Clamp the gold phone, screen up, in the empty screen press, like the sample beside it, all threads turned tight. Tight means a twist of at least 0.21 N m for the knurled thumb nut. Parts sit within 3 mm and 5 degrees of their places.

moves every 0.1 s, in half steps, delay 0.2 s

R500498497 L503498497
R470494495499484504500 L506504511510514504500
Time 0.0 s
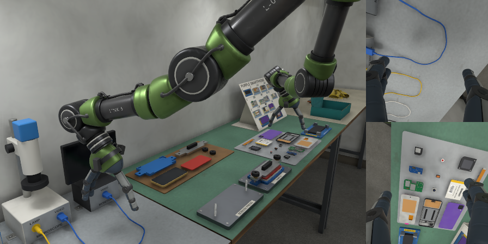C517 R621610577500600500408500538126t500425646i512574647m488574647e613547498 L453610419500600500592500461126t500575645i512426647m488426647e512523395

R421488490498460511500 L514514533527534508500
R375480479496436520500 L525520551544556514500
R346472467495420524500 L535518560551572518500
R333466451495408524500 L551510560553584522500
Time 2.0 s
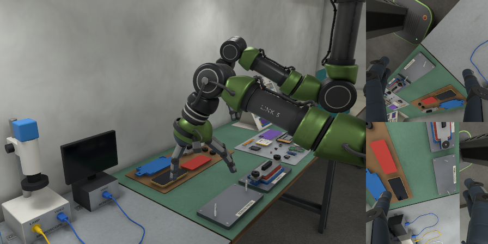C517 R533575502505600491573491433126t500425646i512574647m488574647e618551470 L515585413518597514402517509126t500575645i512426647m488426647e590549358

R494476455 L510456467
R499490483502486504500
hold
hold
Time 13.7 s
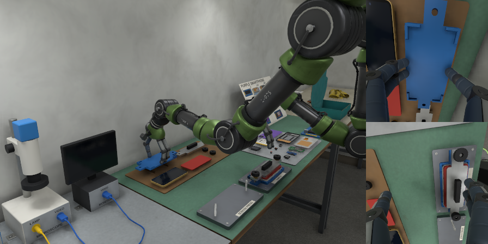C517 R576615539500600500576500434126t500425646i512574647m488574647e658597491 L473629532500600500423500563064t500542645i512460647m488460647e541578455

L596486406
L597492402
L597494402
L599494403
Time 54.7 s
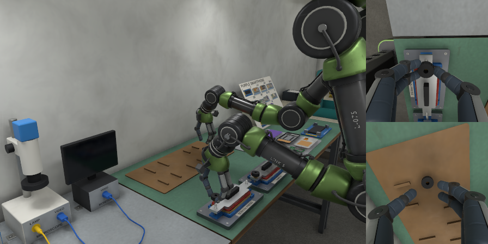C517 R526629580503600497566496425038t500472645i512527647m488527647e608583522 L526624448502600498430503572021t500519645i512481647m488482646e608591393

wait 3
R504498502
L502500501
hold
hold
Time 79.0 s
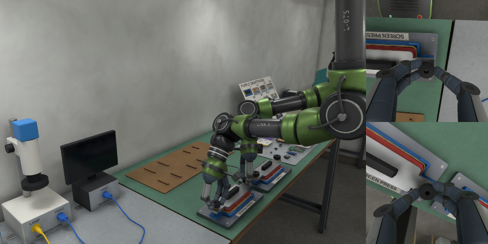C517 R558630485501600505504495600020t500480645i512518646m488516647e640546495 L526630447504600504432506427019t500519645i512483647m488483646e591545397

R502498501499626502500 L504498502501626503500
R502498501501608503500 L504498500501608503500i500508497
R502498501501594503500 L503498499502594501500
R500498500501572503500 L503498499503572503500
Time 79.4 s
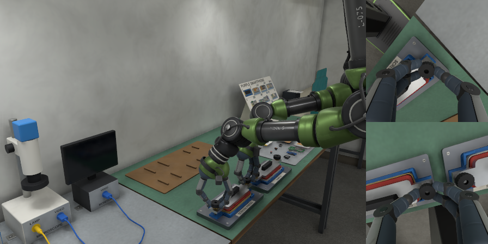C517 R557630485504600503576495565020t500480645i512518646m488516647e651547494 L526630447505600500400505501019t500519645i512483647m488483646e598542391

R500498500501544503500 L503498499504544502500
L503498499
hold
Lt500490497i500507498m500506498
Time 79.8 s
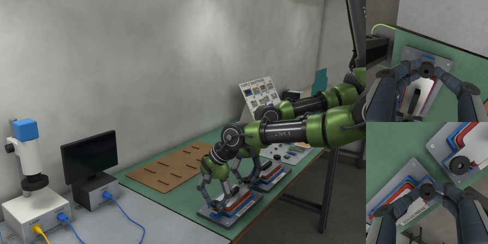C517 R557630485504600501597496523020t500480645i512518646m488516647e654546495 L526630447504600498412504547019t500519645i512483647m488483646e603541392

L503498499500500500500t500491497i500506498
R502498501 Lt500492498m500505499
hold
Rt500508497i500493498m500494498 L503498499500498500500t500494498i500504499m500504499
R502498501500496500500t500503499i500498499m500498499 L503498499500496500500t500498499i500502499m500501499
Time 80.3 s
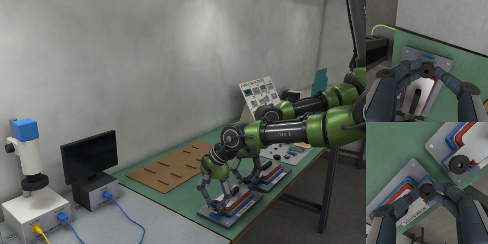C517 R557630485504600501598496522020t500480645i512518646m488516647e654546495 L526630447504600499412504547020t500520645i512483647m488482646e604541392

R502498501500488500500t500499500i500501500m500501500 L503498499500488500500t500501500i500499500m500499500
R503498499500462500500t500498500i500502500m500502500 L503500499500464500500t500502500i500498500m500498500
R503500499500438500500t500497500i500503500m500503500 L503500499500438500500t500503500i500496500m500496500
R503500499500418500500t500496500i500504500m500504500 L501500498500418500500t500503500i500495500m500495500
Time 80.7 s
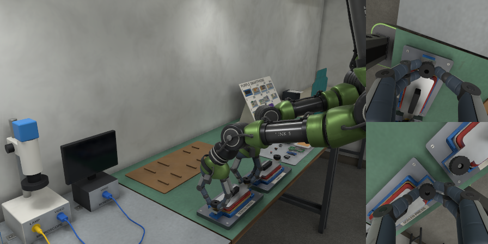C517 R557630485504600501596496526023t500479646i512520647m488518647e654546495 L526630447504600499410504543022t500521646i512482647m488482646e603541392

R503500499500398500500t500495500i500505500m500508500 L501498498500396500500t500505499i500494500m500495500
R501500498500378500500t500497500m500506500 L498498499500378500500m500496500
R499498497497364501500 L497498501500364500500
R499498497497358501500 L498498499500358500500t500500501
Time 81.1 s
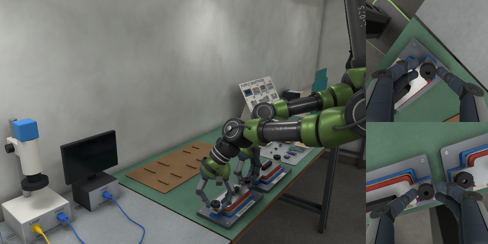C517 R558630485503600504572495569032t500474646i512524647m488523647e652547494 L527630447505600501400505494032t500526645i512477647m488477646e599542391

R501498498497356501500 L500498500500354500500t500499501
R503498499498356499500 L503498499501354498500
R502498501500356500500 L503498499502356496500
R502498501501356498500 L504498500503356497500
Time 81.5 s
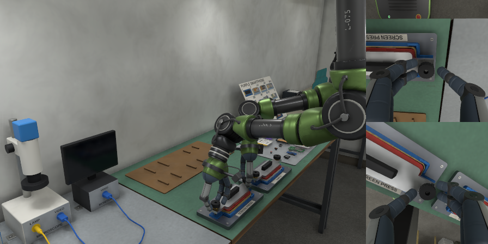C517 R558630485499600504497496600035t500473646i512525647m488525647e641546495 L526630447502600505438506422035t500527646i512475647m488475646e591544396

R504498500501356498500 L504498500503356497500
R504498500501356498500 L504498500504356500500
R504498500501356498500 L504498500503356499500
R503498499501356498500 L504498500502356501500
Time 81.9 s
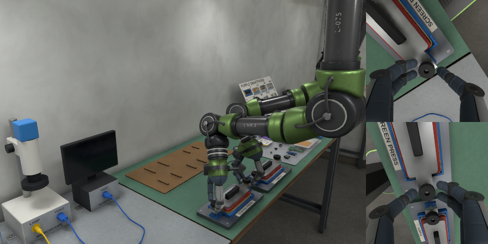C517 R558630485496600502422495563035t500473646i512525647m488526647e629544495 L526630447498600508518508402035t500527646i512475647m488475646e586546404

R502498501501356498500 L504498500501356498500
R502498501501356498500 L502498501499358497500
R504498502501356498500 L502498501499358497500
R504498502501356498500 L502498501500356496500
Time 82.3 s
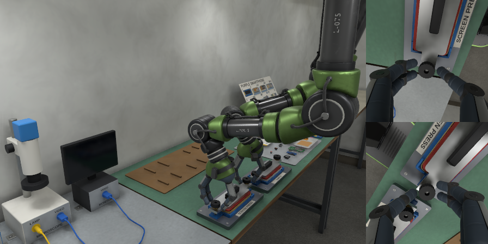C517 R558630485496600499402495482035t500473646i512525647m488526647e623542492 L527630447491600504586510450035t500527646i512475647m488475646e584546407

R504500502502356501500 L504498502502356496500
R502498501502356501500 L504498502502356494500
R504498502502356501500 L502498501502356494500
R502498501502356501500 L502498501503356497500
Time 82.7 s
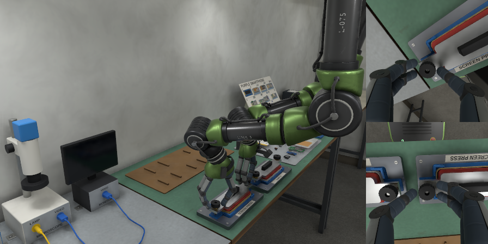C517 R557630485498600496449495414035t500473646i512525647m488526647e628544490 L526630447493600497594508532035t500527646i512475647m488475646e586546406

R502500501502356501500 L502498501503356499500
R503498499500356500500 L502498501503356499500
R503498499499356502500 L503498499504356502500
R503498499499358502500 L503500499504358502500
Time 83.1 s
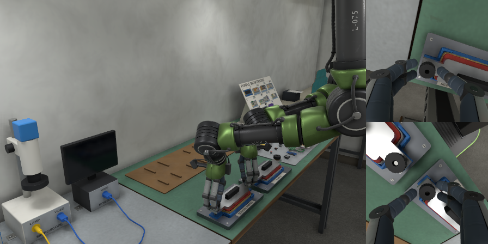C517 R557630485502600496532496405035t500473646i512525647m488526647e639546491 L526630447499600494537506593035t500527646i512475647m488475646e595545404

R501498498500372504500 L503498499501372503500
R500498500500390504500 L500498500501390503500
R500498500498402504500 L500498500501404503500
R497498501499426502500 L499500502501428503500
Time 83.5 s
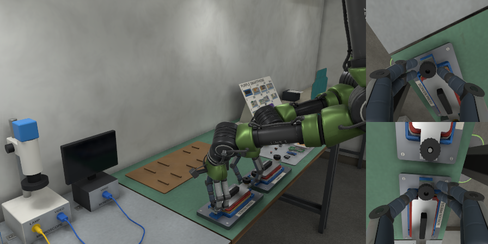C517 R558630485505600499591495458035t500473646i512525647m488526647e650547494 L526630447503600495458505591035t500527646i512475647m488475646e604542399

L499498502501458503500
R499500502501484503500
hold
L502500501500498500500
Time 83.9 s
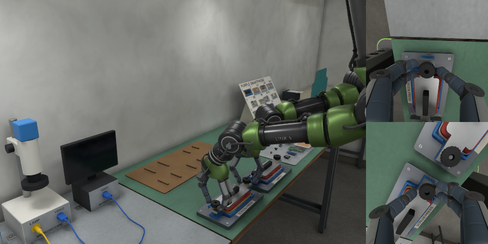C517 R557630485504600500600496496035t500473646i512525647m488526647e654546495 L526630447504600497427504568035t500527646i512475647m488475646e605541394

hold
hold
hold
Rt500505500i500495500m500494500 Lt500494500i500505500m500504500
hold
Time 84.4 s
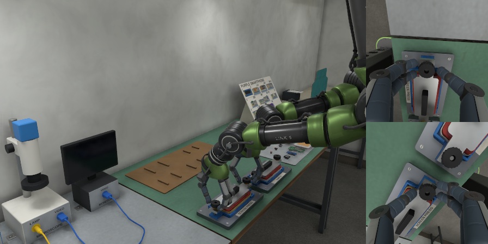C517 R557630485503600500600497497035t500473646i512525647m488526647e654546495 L526630447504600497426504567035t500527646i512475647m488475646e605541394

Rt500505500i500495500m500494500 Lt500494500i500505500m500504500
Rt500505500i500495500m500494500 Lt500494500i500505500m500504500
Rt500501500i500495500m500494500 Lt500499499i500505500m500504500
Ri500495500m500499500 Lt500500499i500505500m500504500
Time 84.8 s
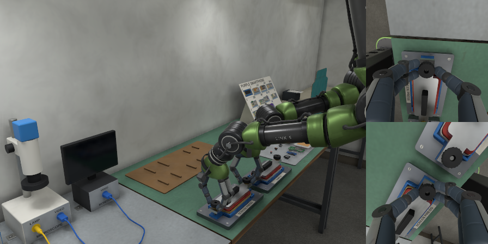C517 R557630485503600500600497497025t500478646i512520647m488520647e654546495 L526630447504600497426504567025t500521646i512480647m488479646e605541394

Rt500502499i500499500m500498499 Lt500495498i500502499m500501499
Rt500507498i500497499m500495498 Lt500490497i500503498m500503499
Rt500511496i500495497m500492497 Lt500486496i500506497m500505498
Rt500510497i500495498 Lt500486496i500507498m500507498
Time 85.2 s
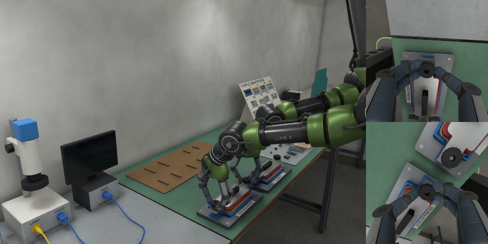C517 R557630485503600500600497497023t500478646i512518647m488518647e654546495 L526630447504600497426504567022t500521646i512482647m488481646e605541394

R503498499500506500500i500495498 L503498497500506500500i500508498
R503498499500530500500t500508498 L505498498500532500500t500488496m500508498
R503498499500558500500 L505498498500560500500i500508497
R503498499500580500500 L505498498500580500500
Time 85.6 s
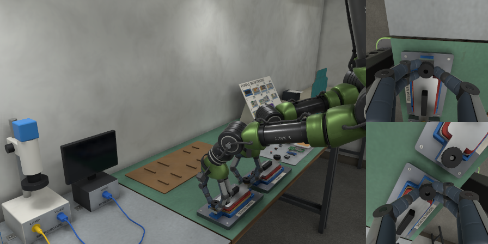C517 R557630485504600500600496495021t500479645i512517646m488518647e654546495 L526630447504600497427504569020t500519646i512482646m488481646e605541394

R504500500500602500500 L505498498500602500500
R504500500500622500500t500510497i500495498m500492497 L505498498500622500500
R503498499500636500500t500511496i500494498m500491497 L504500500500638500500
R502498501503644499500t500512496m500490497 L504498500501644498500
